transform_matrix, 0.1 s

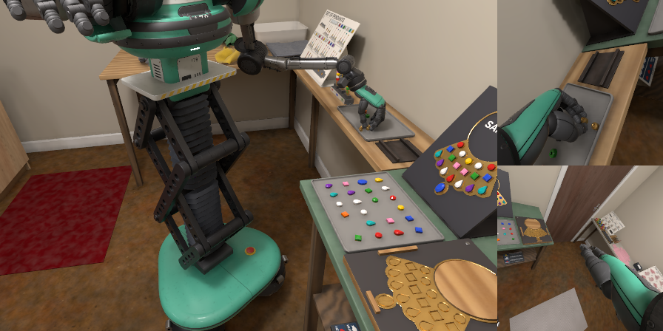R 342 -378 1263, 0 0 -100, 100 0 0, 30, tips 55 104 74, 27 143 97, 5 153 102, -18 145 97, -40 123 85. L 349 476 820, 0 1 -100, -95 -30 -1, 6, tips 13 -36 125, 21 -59 127, 4 -54 124, -12 -50 122, -28 -52 110. Base. Camera 799 -507 1334, -62 57 -55, 70 72 -4
right matrix: -0.001 1.000 -0.002 0.342 1.000 0.001 0.004 -0.378 0.004 -0.002 -1.000 1.263; gripper: 0.030; thumb: 0.055 0.104 0.074; index: 0.027 0.143 0.097; middle: 0.005 0.153 0.102; ring: -0.018 0.145 0.097; little: -0.040 0.123 0.085
left matrix: 0.301 -0.954 0.004 0.349 -0.954 -0.301 0.007 0.476 -0.005 -0.006 -1.000 0.820; gripper: 0.006; thumb: 0.013 -0.036 0.125; index: 0.021 -0.059 0.127; middle: 0.004 -0.054 0.124; ring: -0.012 -0.050 0.122; little: -0.028 -0.052 0.110
base: 0.000 0.000 0.000

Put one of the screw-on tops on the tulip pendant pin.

right matrix: -0.001 1.000 -0.002 0.342 1.000 0.001 0.004 -0.377 0.004 -0.002 -1.000 1.263; gripper: 0.029; middle: 0.005 0.153 0.101; ring: -0.018 0.144 0.098
left matrix: 0.301 -0.954 0.003 0.348 -0.954 -0.301 0.007 0.477 -0.006 -0.005 -1.000 0.828; gripper: 0.000; thumb: 0.017 -0.043 0.123; index: 0.021 -0.052 0.125; little: -0.027 -0.052 0.109
